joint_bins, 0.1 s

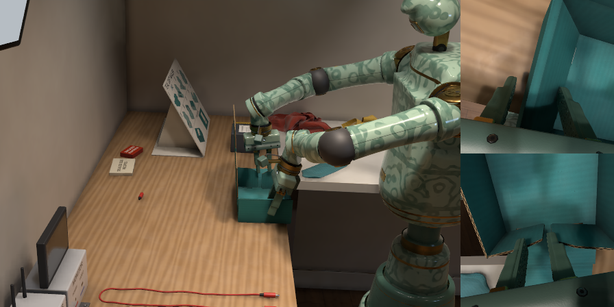R joints 73 27 -82 79 112 -110 -10, 493 -153 79, -12 -2 -99, 98 13 -13, 25. L joints 82 20 -106 98 80 -84 118, 472 61 51, 31 1 -95, 9 -100 2, 51. Torso joints 400. Base. Camera 566 1711 874, 2 -93 -37, -100 -4 4

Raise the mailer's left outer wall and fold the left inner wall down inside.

128 128 128 128 128 128 128 61 124 128 123 131 107 124 142 112 128 128 128 128
